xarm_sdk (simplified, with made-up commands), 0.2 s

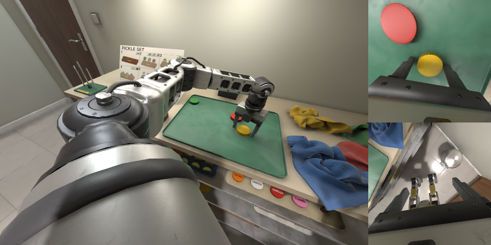R 372 -156 315, 0 0 -100, 0 -100 0, 110. L 518 323 19, 0 0 -100, 31 -95 0, 78. Base. Head 63 42. Camera 79 74 439, 34 66 -67, 89 -46 0
right.set_servo_cartesian([372.2, -155.8, 315.5, 180.0, 0.0, 0.0])
right.set_gripper_position(850)
left.set_servo_cartesian([517.9, 322.7, 18.7, 179.7, 0.0, 17.9])
left.set_gripper_position(600)
base.move(0.0, 0.0, 0.0)
head.move(62.5, 41.7)

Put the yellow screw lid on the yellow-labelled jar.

right.set_servo_cartesian([372.1, -155.8, 315.5, 180.0, 0.0, 0.0])
left.set_servo_cartesian([517.7, 322.7, 18.8, 179.9, 0.1, 17.9])
base.move(-0.2, 0.1, 0.0)
head.move(62.4, 41.7)
